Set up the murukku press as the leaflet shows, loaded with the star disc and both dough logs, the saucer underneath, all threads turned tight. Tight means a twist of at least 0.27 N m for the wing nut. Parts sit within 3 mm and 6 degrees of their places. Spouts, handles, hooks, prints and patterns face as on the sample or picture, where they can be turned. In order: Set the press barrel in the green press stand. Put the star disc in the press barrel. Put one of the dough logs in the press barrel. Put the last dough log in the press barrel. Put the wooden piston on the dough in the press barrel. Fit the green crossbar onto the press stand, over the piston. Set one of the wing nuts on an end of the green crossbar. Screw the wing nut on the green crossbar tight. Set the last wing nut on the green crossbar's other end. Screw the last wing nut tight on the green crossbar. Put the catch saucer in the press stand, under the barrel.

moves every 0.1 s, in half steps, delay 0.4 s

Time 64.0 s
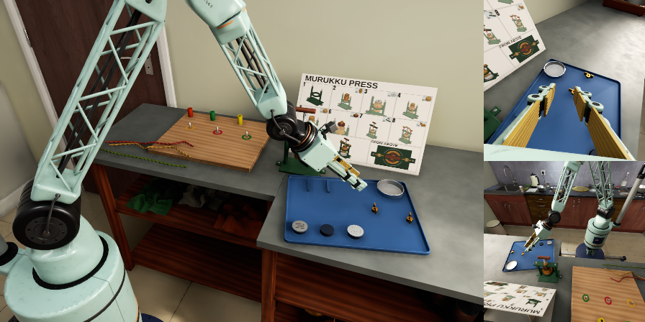C535 R592675467573568505506501400047e471517443

R515522493499508498500
R508514497499504498500
R502510499
R500504500
hold
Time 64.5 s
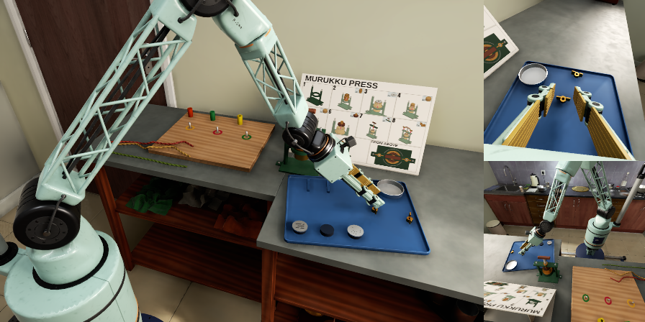C535 R603684462572569492489501401047e482527448

hold
R501514502
R499526503
R501532502
R500524500
R500518500
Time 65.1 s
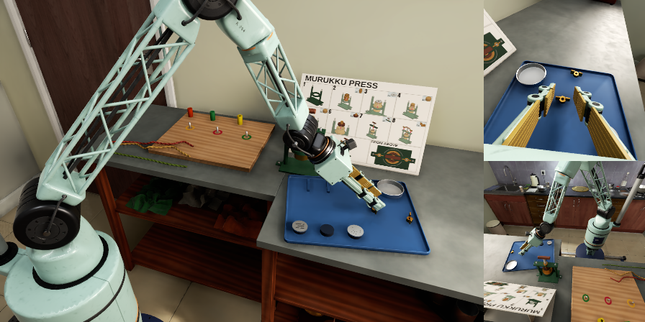C535 R603686462573568492488500401047e484528449

R498512501
hold
hold
hold
R500500500500502500488
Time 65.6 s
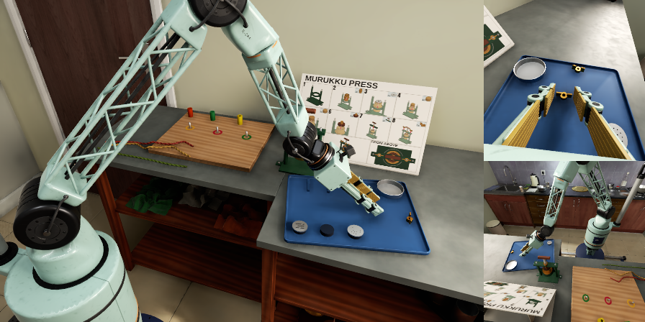C535 R603692462573568491488500401047e487532450

hold
hold
hold
hold
hold
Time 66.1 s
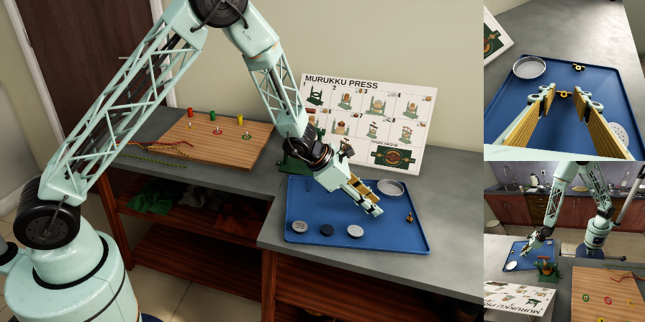C535 R603693462573568491487500401047e487532451

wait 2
R499486504497496497500
R495470510494490494500
R486454522488478483500
R480448534482468472500
R479448543482460466500
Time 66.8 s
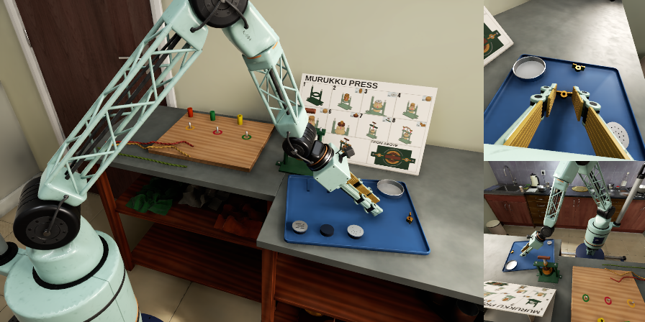C535 R603692463573567491488500401039e487532451

R477452546484456465500
R478458547489450466500
R476460548493446466500
R476462548498444469500
R475464546499442473500
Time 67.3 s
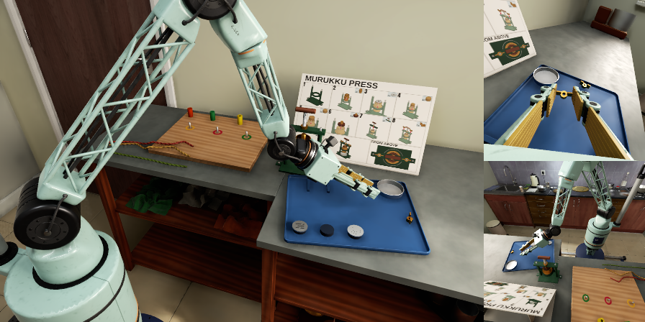C535 R598679471587549505515484402039e483528451

R477468544501440477500
R477470539500440481500
R477472537501440485500
R477470537501440489500
R478472535499440492500
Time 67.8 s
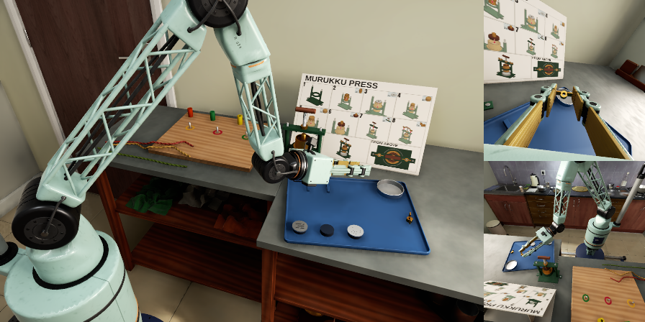C535 R592669484585529543551470419039e489531439

R478472535498440494500
R479472532497442497500
R479472532494442500500
R479472532491444503500
R479474532489446504500
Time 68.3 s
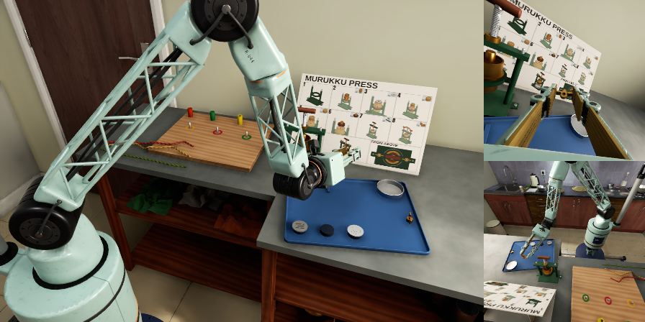C535 R586661494556523579580463454039e494532423

R479472532485446505500
R478472535484446508500
R477472537478444510500
R477474539474444511500
R477474537470446510500
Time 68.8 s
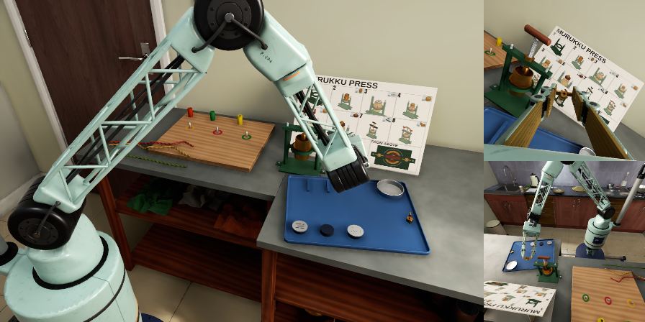C535 R580654503512533594593463501039e496534419

R477476537467448509500
R477478537467454509500
R480484534467460509500
R484490527473470507500
R488496521480478504500
